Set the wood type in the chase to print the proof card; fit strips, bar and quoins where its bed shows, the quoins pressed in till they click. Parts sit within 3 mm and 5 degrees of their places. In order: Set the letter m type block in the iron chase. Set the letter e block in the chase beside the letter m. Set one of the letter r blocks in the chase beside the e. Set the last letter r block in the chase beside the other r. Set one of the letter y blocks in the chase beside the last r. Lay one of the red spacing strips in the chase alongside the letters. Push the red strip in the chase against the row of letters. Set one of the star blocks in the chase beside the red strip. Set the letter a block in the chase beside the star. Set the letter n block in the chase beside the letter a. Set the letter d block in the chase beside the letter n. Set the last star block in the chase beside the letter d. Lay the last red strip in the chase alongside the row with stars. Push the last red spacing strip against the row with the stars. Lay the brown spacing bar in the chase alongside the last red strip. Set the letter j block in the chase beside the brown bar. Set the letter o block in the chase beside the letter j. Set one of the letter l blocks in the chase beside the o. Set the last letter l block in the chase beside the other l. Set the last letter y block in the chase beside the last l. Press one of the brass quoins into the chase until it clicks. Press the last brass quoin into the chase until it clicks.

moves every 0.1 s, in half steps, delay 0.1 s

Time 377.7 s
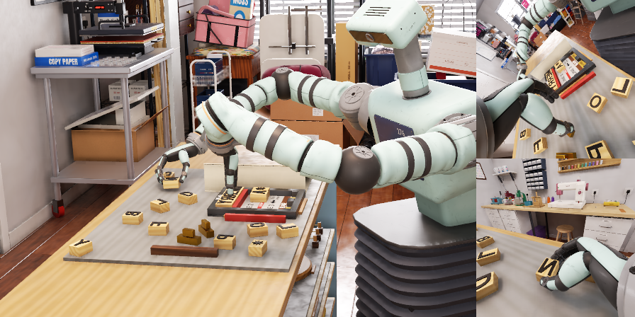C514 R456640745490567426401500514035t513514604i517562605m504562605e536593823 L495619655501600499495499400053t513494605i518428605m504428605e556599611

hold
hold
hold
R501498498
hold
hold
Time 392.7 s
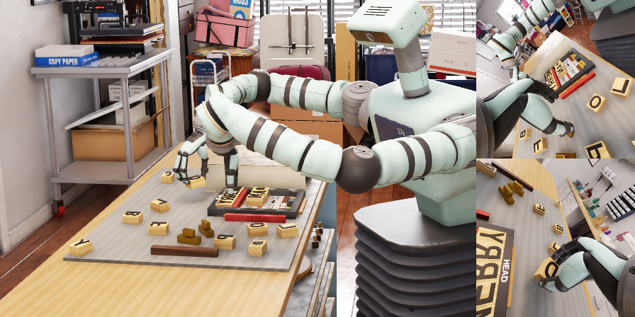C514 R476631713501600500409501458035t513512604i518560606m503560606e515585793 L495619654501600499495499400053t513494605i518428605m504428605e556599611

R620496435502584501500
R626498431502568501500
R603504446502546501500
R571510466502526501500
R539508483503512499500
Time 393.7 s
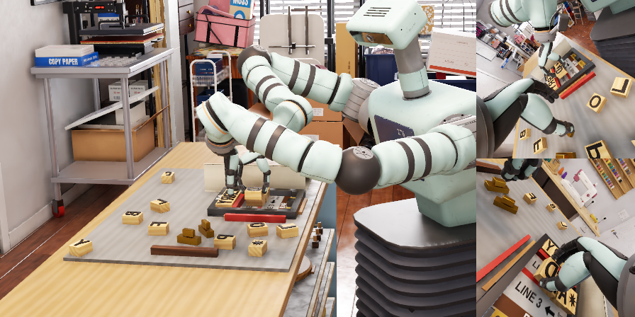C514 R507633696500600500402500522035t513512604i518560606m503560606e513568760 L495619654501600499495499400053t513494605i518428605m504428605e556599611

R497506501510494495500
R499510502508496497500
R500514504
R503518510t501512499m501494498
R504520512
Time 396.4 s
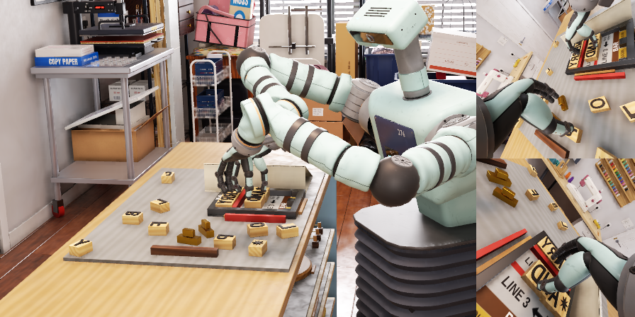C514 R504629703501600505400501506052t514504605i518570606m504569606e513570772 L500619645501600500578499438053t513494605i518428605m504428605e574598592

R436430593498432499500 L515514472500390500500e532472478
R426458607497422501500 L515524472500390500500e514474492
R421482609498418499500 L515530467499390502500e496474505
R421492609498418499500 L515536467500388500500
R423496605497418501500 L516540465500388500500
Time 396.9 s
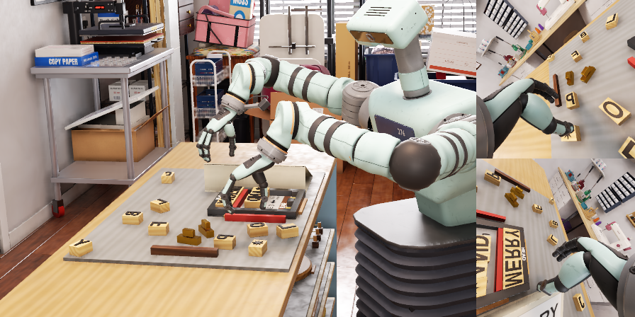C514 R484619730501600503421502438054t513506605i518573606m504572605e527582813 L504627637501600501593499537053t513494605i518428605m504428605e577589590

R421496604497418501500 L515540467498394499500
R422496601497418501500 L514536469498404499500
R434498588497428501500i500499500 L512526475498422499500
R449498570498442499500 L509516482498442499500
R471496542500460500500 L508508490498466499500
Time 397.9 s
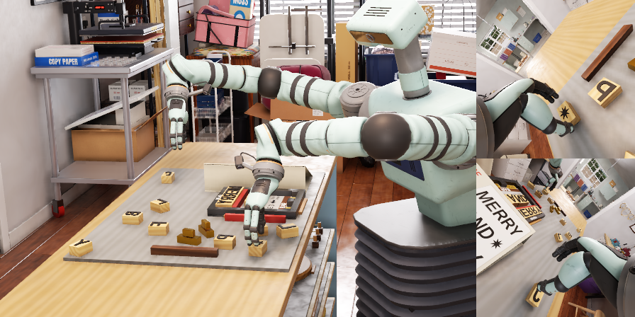C514 R462619758501600500487500401054t513506605i518572606m504572605e526590813 L507637629500600499531501595053t513494605i518428605m504428605e568580600

hold
hold
R503496497
hold
R503496497
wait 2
L503510499t500497500i500503500m500503500
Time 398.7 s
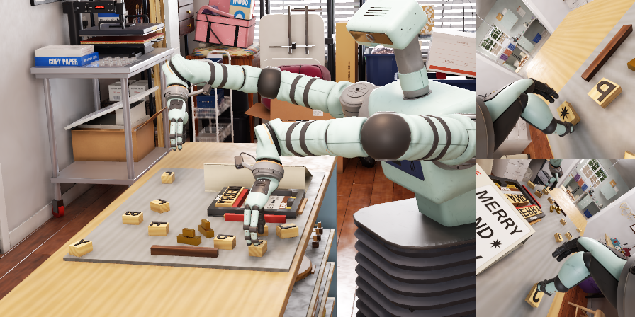C514 R462619758500600500487500401054t513506605i518572606m504572605e526590813 L507637629500600499531501595053t513494605i518428605m504428605e568580600

L502520501502500501500t500495500i500505500m500505500
L502518501i500505500
L503510499t500495500i500505500m500505500
Lt500496500i500505500m500505500
Lt500496500i500505500m500505500
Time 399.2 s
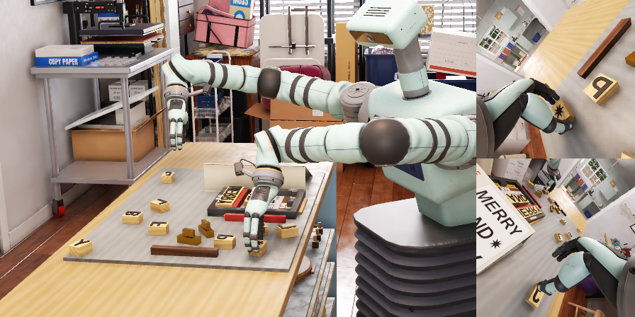C514 R462619758501600500487500401054t513506605i518572606m504572605e526590813 L507641629500600500531500595041t513488605i518434605m504434605e567583600

Lt500496500i500505500m500505500
Lt500501500i500501500m500502500
Lt500496500i500502500
L504496501t500491498i500504499
L503482510500508500500t500487498i500506499m500502499
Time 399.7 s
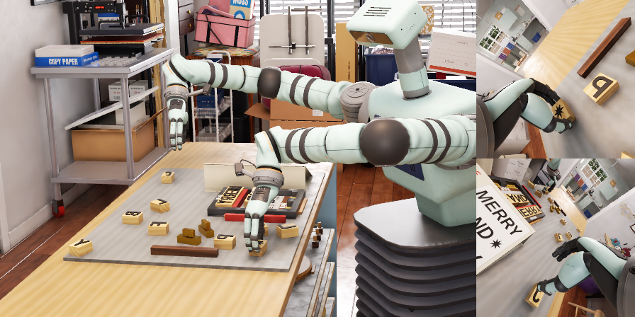C514 R462619758501600500487500401054t513506605i518572606m504572605e526590813 L507641629500600500531500595037t513487605i518438605m504437605e567583600

L502468527500520500500t500489498m500503499
L502464565500544500500t501489499i500508499m500505499
L501466601500568500500e482518514
L500476622500584500500e474538518
L500490631500592500500e470550523
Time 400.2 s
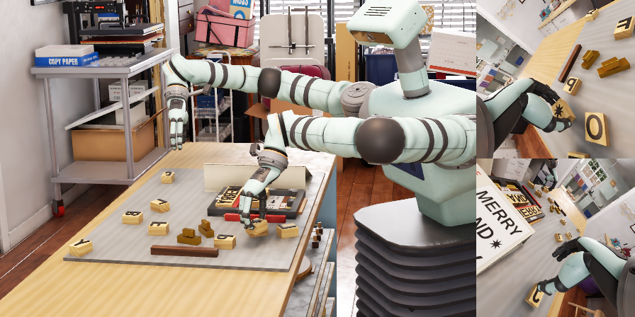C514 R462619758500600500487500401054t513506605i518572606m504572605e526590813 L507633650500600500572500569036t513486605i518438606m504437605e564584603

L501498636500594500500e465562529
L501498636502594501500
L501500629502590501500
L503498615502580501500
L502498578504554501500
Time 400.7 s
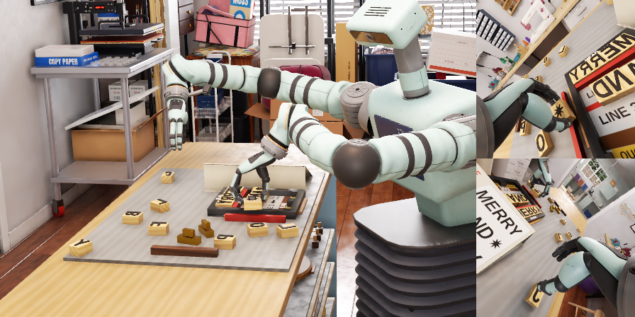C514 R462619758501600500487500401054t513506605i518572606m504572605e526590813 L506633685500600499600500492036t513486605i518438606m504438605e555598614

L503498542504530501500
L502498516502514501500
L503498503
hold
hold
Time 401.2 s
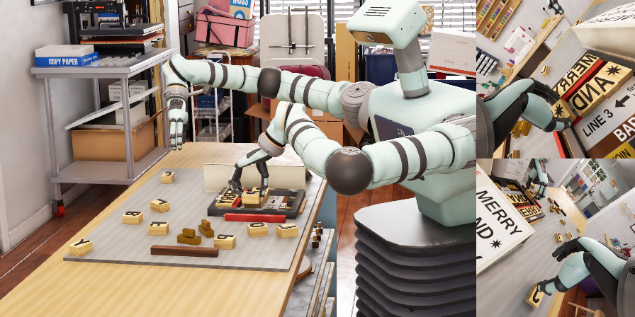C514 R462619758500600500487500401054t513506605i518572606m504572605e526590813 L506634691500600500598500478036t513486605i518438606m504438605e554601616

L502502501503498499500
L501506503503498497500
L501506503
L501506503
L504504501
L504500501
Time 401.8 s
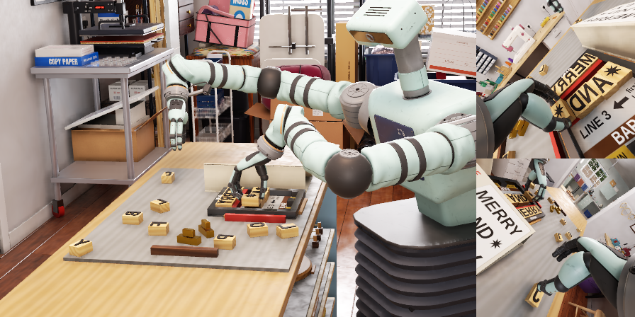C514 R462619758501600500487500401054t513506605i518572606m504572605e526590813 L506636692501600501598499479036t513486605i518438606m504438605e553603616

L504502501
L503506499
L503510497
L503514497
L503510499
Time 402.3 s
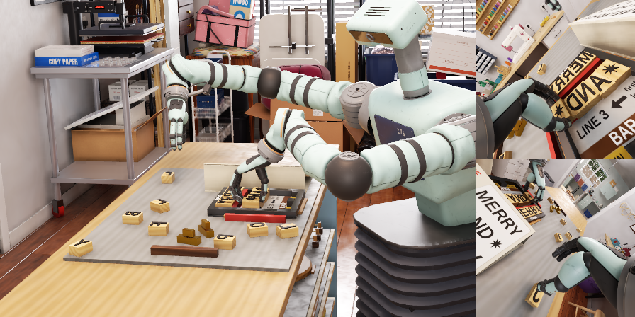C514 R462619758501600500487500401054t513506605i518572606m504572605e526590813 L506638692501600501598499479036t513486605i518438606m504438605e554605616

L503506499
hold
hold
hold
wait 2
L501496496
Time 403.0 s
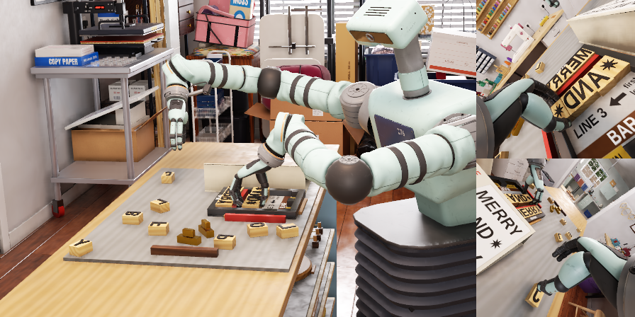C514 R462619758501600500487500401054t513506605i518572606m504572605e526590813 L506640692501600501598499479036t513486605i518438606m504438605e554605616

hold
L503496499
hold
hold
L503498499t501494499i499504499m500502499
Lt500499500i500501500m500501500
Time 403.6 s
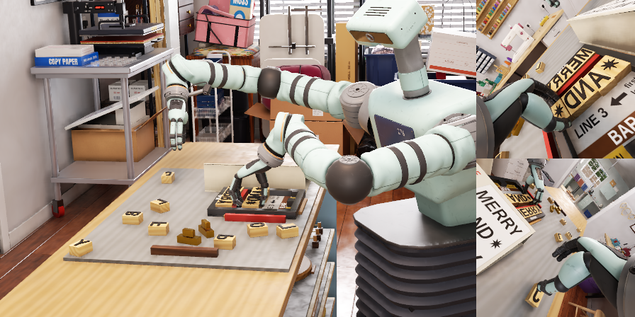C514 R462619758501600500487500401054t513506605i518572606m504572605e526590813 L506640692501600501598499479036t513486605i518438606m504438605e554605616

L503498499t500501500i500499500m500499500
Lt500501500i500498500m500498500
L503490499t500502500i500497500m500497500
L503482499t500503500i500497500m500497500
L503470499t500507500i500492500m500492500
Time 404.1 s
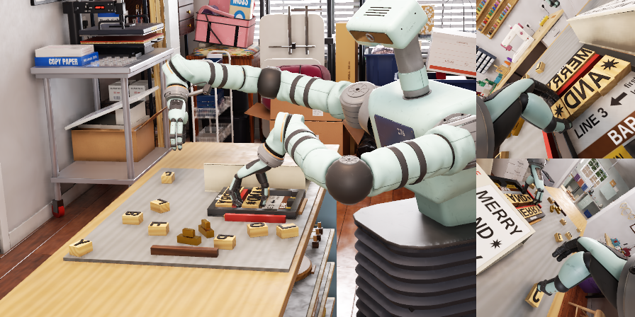C514 R462619758501600500487500401054t513506605i518572606m504572605e526590813 L506639692501600501598499479041t513489605i518435606m504435605e554604616

L504464500t500505500
L504474500
hold
hold
hold
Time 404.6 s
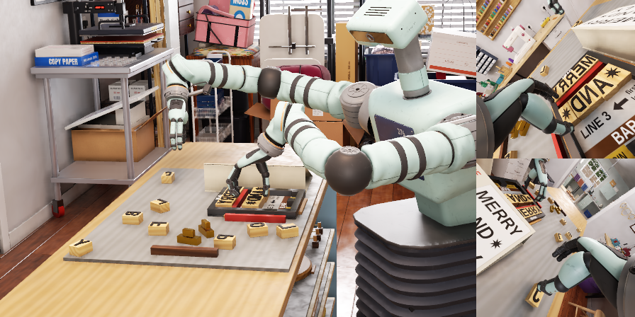C514 R462619758501600500487500401054t513506605i518572606m504572605e526590813 L506634692501600501598499479053t513494605i518428606m504428605e553601616

L501492496500508500500t499495500i500505500m500506500
L503486493500522500500t499489500i500510500m500511500
L505490483500548500500t500489500i500511500m500512500
L506494472499572502500t500490500i500512500m500512500e526548465
L508496469499590502500t500490500i500506500m500505500e526552472
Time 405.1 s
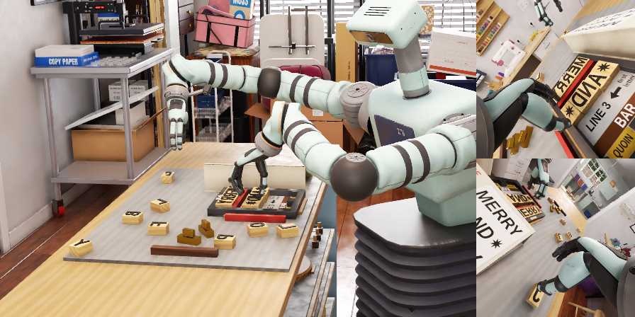C514 R462619758500600500487500401054t513506605i518572606m504572605e526590813 L506632688501600500585499447031t513483605i518440606m504440605e557606611

L507498466500598500500t500496500i500506500m500505500e518542486
L507498466500602500500t500495500e506532500
L506500468501602503500t500496499i500505499m500503499
L505508470501596503500t500498500i500501500m500501500
L506516472499584502500t500499500
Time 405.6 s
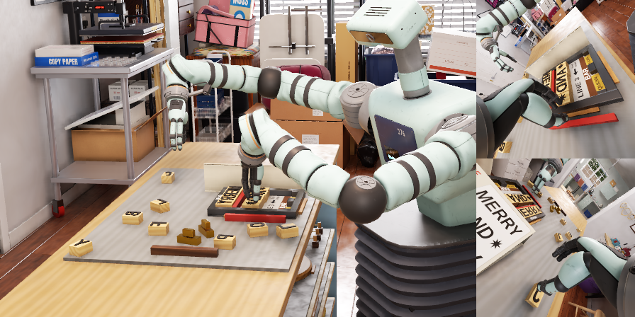C514 R462619758500600500487500401054t513506605i518572606m504572605e526590813 L508634680501600500508500400017t513476605i518447605m504446605e558614611

L507522481499558502500
L506522490500532500500
L504514495500514500500
hold
L503498499
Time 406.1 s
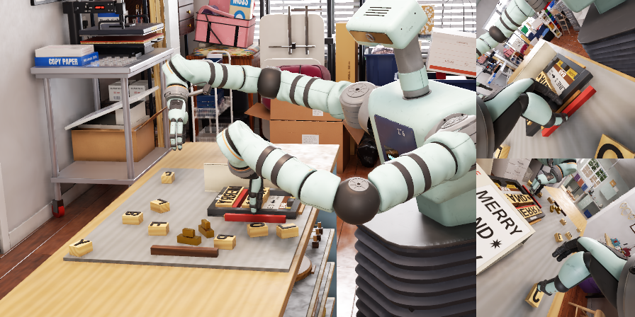C514 R462619758500600500487500401054t513506605i518572606m504572605e526590813 L508638677500600501478501402018t513476605i518446606m504445605e557615614

hold
L503498499
L504510500
L504520500497500501500
L504518500
L503512499
hold
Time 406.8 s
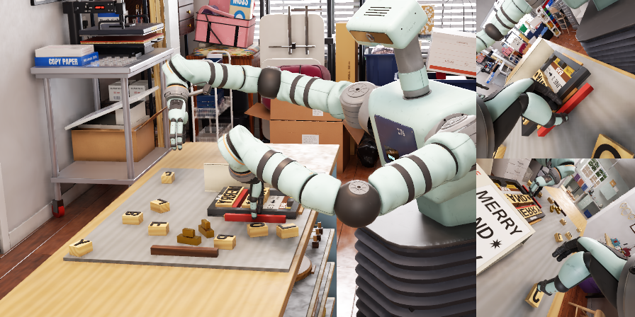C514 R462619758500600500487500401054t513506605i518572606m504572605e526590813 L508641677500600500478500402016t513476605i518446606m504449604e557617614

L503508499m500495502
Lm499494502
Lm499493503
L503506499498500499500t500496500i500504500m500497503
Lt500493500i500506500m500501502
Li500506500m500502502
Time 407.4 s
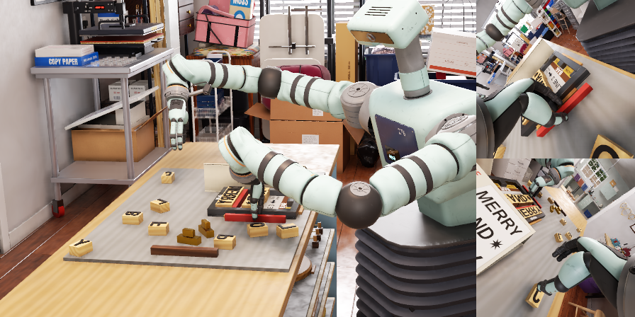C514 R462619758500600500487500401054t513506605i518572606m504572605e526590813 L509642677500600501478501402010t513473605i518449606m504451604e557618614

Lt500494500i500507500m500503501
Lt500499500m500498501
Lt500493498i499504498m500500499
Lt501487495i499506496m500501499
Lt502483494i499509496m500503499
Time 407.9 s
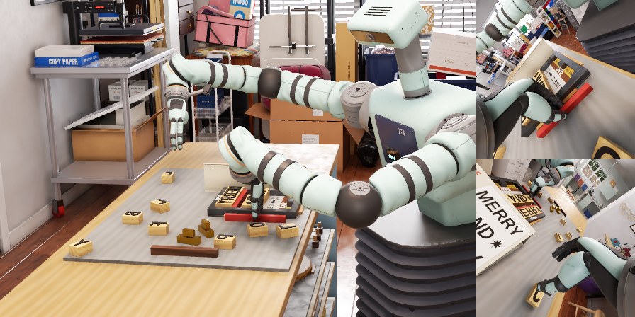C514 R462619758500600500487500401054t513506605i518572606m504572605e526590813 L509642677500600501478500402005t513470605i518452606m504452604e557617614

Lt502485494i499510496
Lt501490496i500508497m500502500
Lt501494498i500506498m500501500
hold
hold
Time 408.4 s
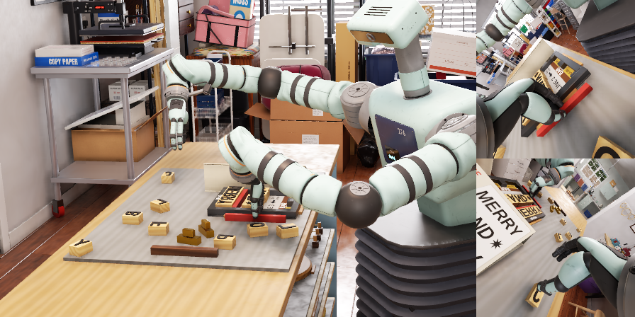C514 R462619758500600500487500401054t513506605i518572606m504572605e526590813 L509642677500600500478500402005t513470604i518452606m504452604e557617614

hold
L501504496498498499500
L501492498498496499500
L504476501498490499500
L512462518499468502500
L521456534499440502500t500496499
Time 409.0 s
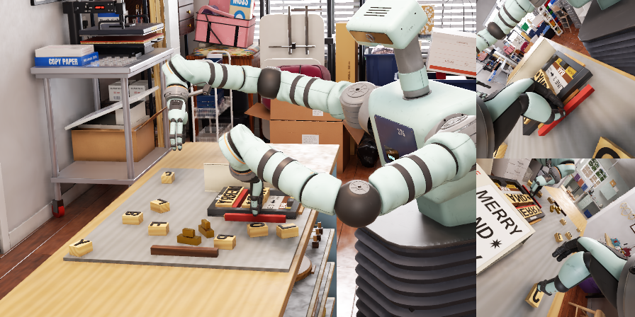C514 R461619758501600500487500401054t513506605i518572606m504572605e526590813 L509639678500600500485500401000t513465603i518456604m504453604e558615612

L528470545499416502500t500495498i500503499e516494476
L525488542501422503500t499499501i500502501m500503501
L514496520502458501500
Lt500499501m500503501
L501498498502500501500t501499500i500503499m500501500
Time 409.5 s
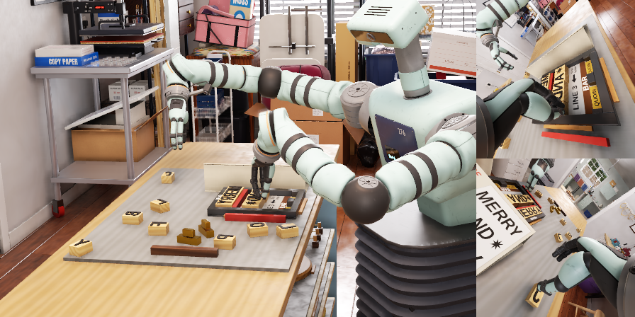C514 R462619758500600500487500401054t513506605i518572606m504572605e526590813 L513634687499600498539499408000t512465604i518456606m504455605e560613608

L503498499t501493498i499507498m500502499
Lt501489496i499509497m500503498
L503496497500504500500t501492497i499506498m500502499
L499496491500514500500t501499499i500500499m500497500
L493498484500528500500t501508500i500492500m500491501
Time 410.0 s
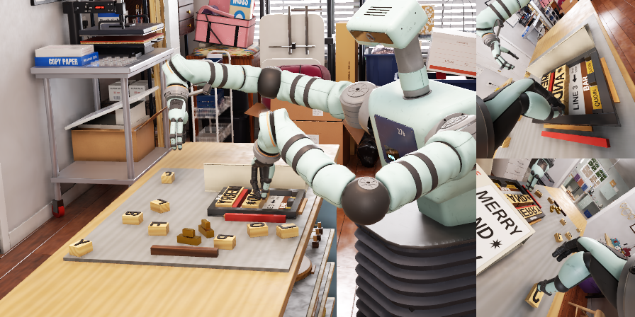C514 R462619758500600500487500401054t513506605i518572606m504572605e526590813 L513634686498600499536500407000t512464604i518458605m503457604e560614608

L490502475501546498500t501512500i500487500m500489501
L487504467501560498500i500487500
L485510466501562498500i500493499
L489516474500554500500i500498500
L496514483500534500500
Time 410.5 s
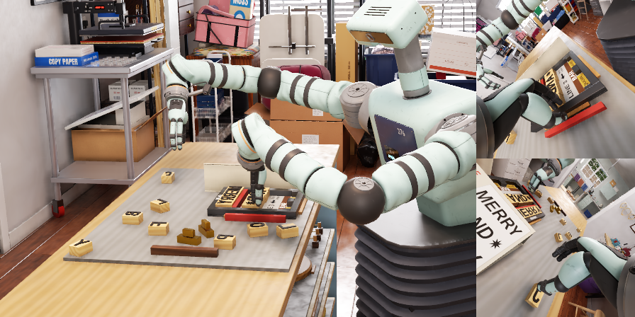C514 R462619758500600500487500401054t513506605i518572606m504572605e526590813 L509636679500600500489500401017t513475604i518446605m503446605e557614613

L499506491500514500500
L501500496
hold
hold
L503512499497500501500
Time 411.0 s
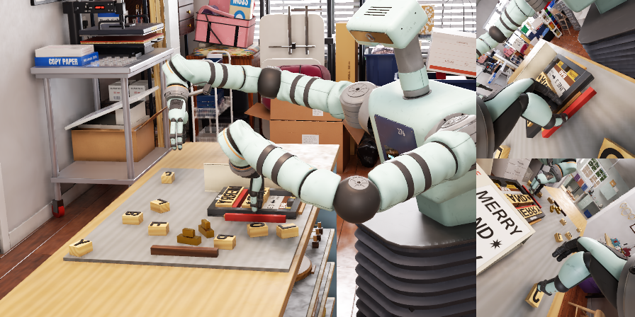C514 R462619758500600500487500401054t513506605i518572606m504572605e526590813 L509638678500600501479501402018t513476604i518446606m503446605e557614614

L503524499
L503520499
L503514499i500499500
Lm500496501
Li500498500m500494502
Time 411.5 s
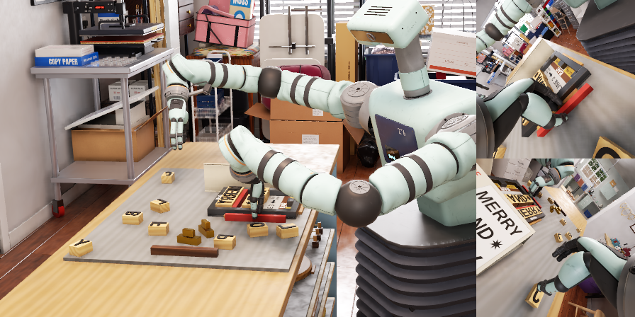C514 R462619758500600500487500401054t513506605i518572606m504572605e526590813 L509641678499600500479500402015t513476604i518448605m504450603e557617614

Li500497500m500493503
Li500496501m500492504
Lt500498500i500500501m500496503
Lt500496501i500502501m500500503
Lt500496500i500504500m500501502
Lt500495500i500505500m500501502
Lt500494500i500505500m500502502
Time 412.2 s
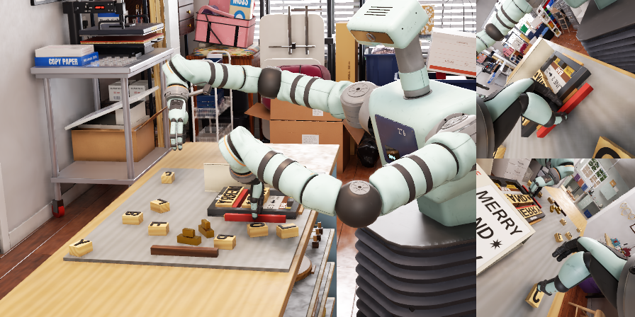C514 R462619758500600500487500401054t513506605i518572606m504572605e526590813 L509642678499600500478500402009t513473605i518450605m504453604e557617614

Lt500499500i500505500m500497501
Li500506500
Lt500494498i500503499m499500500
Lt501488496i500505497m500502500
Lt501483495i499508496m500503500
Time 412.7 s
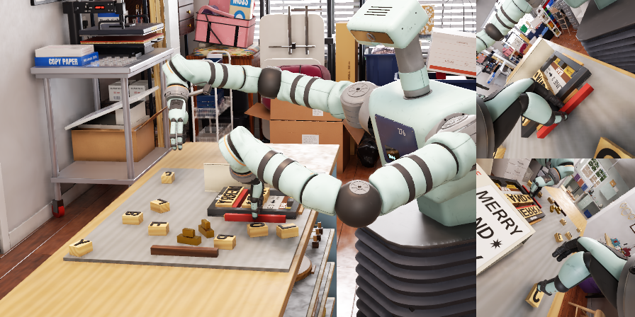C514 R462619758500600500487500401054t513506605i518572606m504572605e526590813 L509642678499600500478500402006t513473605i518454607m503454604e557617614

Li499509495
Lt501487496i499508496
Lt501492498i500505498m500501500
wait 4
L503492499498498499500
L506476502498490499500
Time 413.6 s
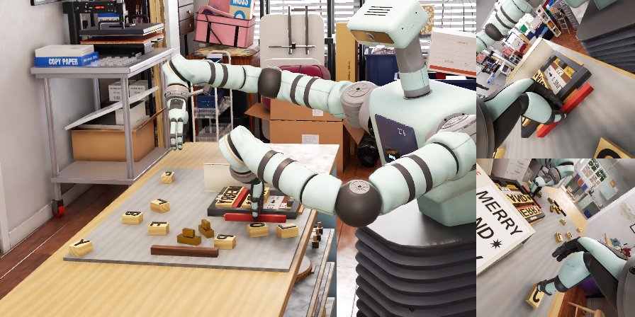C514 R462619758500600500487500401054t513506605i518572606m504572605e526590813 L509641678500600500478500402005t513471605i518453605m504454604e557616614

L513456516500466500500m500502499
L520444531501440503500t500496498e511484478
L528460545499416502500t500495498i499503499m500502500e513486477
L526484542501420503500t500499501i500502501m500502501
L515496523501458503500
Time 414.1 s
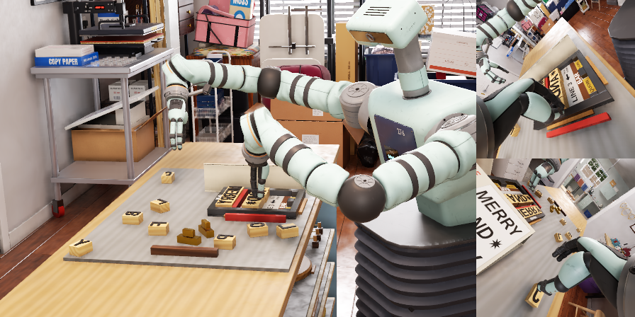C514 R462619758500600500487500401054t513506605i518572606m504572605e526590813 L513632686499600498529499404000t513464603i518456605m504456604e560611608

Lt500499501m500502501
Lt501497499i499505498m500501500
Lt501491497i499508497m500503499
Lt501493498i499505498m500502499
L503496497500502500500t501496499i500503499m500501500
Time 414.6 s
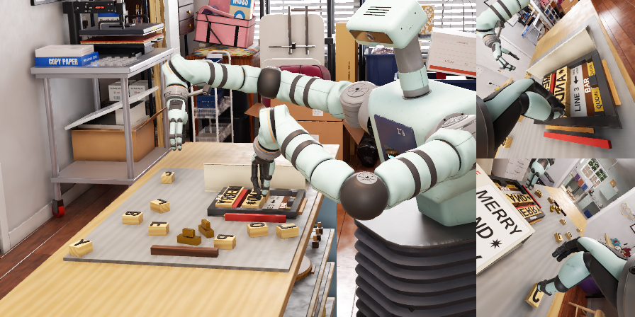C514 R462619758501600500487500401054t513506605i518572606m504572605e526590813 L513632687498600498539499408000t512465604i518458605m503458605e560611608

L500496494500510500500t501501499i500498500m500496500
L495498485500524500500t501507500i500491500m500490500
L490502477501540498500t501511500i501486501m500488500
L488508470503552499500i500490500
L487518467503558499500t500506500
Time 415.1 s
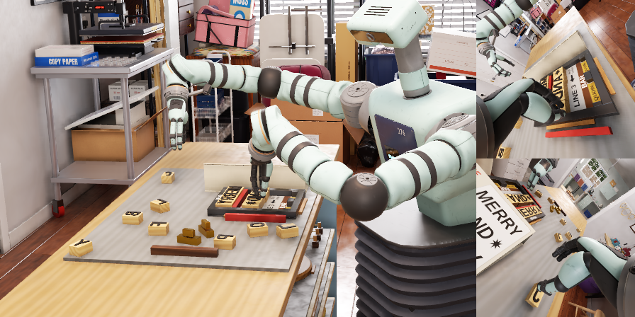C514 R462619758500600500487500401054t513506605i518572606m504572605e526590813 L512633684499600499516499401011t513472604i518448606m503448605e559613610

L488524470501554498500
L492520477500540500500
L495510485500524500500
L500502494
L503498499497502501500
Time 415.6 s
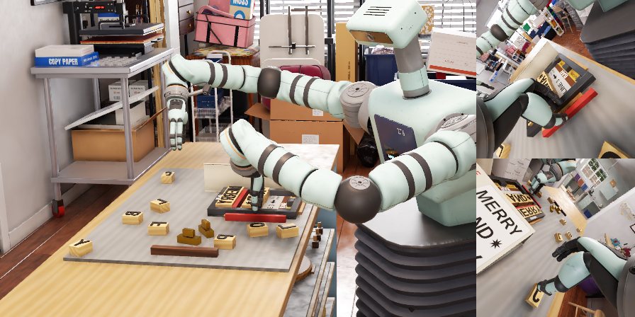C514 R462619758500600500487500401054t513506605i518572606m504572605e526590813 L509638678500600501479501402018t513476604i518446605m503446605e557614613

hold
L503498499500500500500
L503502499
L503514499
L503522499
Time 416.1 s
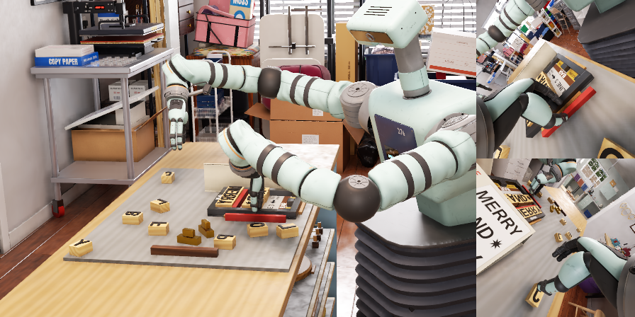C514 R462619758501600500487500401054t513506605i518572606m504572605e526590813 L509639678500600500479500402018t513476604i518446605m503446605e557615614

L503518499
L503514499m500498501
Li500498500m500496502
Lm500494503
Li500497500m500493503
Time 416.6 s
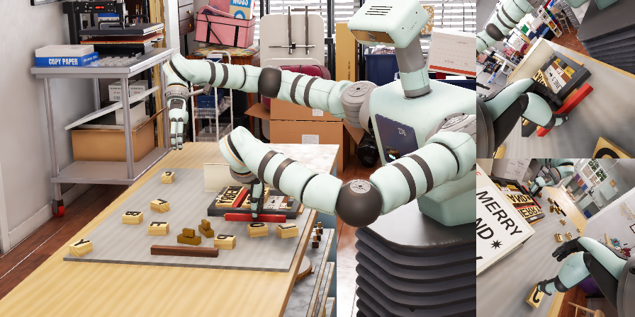C514 R462619758500600500487500401054t513506605i518572606m504572605e526590813 L509641678500600501479501402015t513476604i518448605m504450603e557617614

Li500496501m500492504
Lt500497500i500501501m500498503
Lt500495500i500502501m500500502
Li500504500m500501502
Lt500496500i500505500m500501502
Lt500501500i500505500m500496502
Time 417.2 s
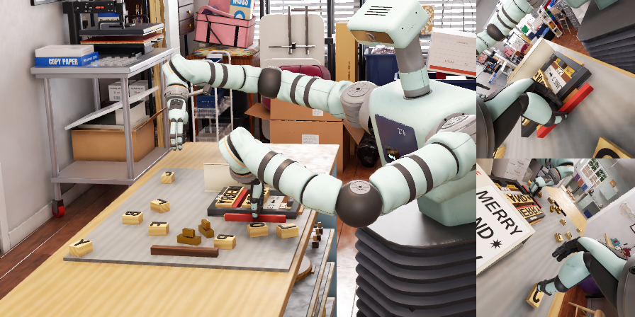C514 R462619758500600500487500401054t513506605i518572606m504572605e526590813 L509642678500600501479501402008t513472605i518451605m504453604e557617614

Li500505500
Li500506500
Lt500495499i500502499m500498501
Lt501489497i500504497m500500501
Lt501484495i499506496m500502500
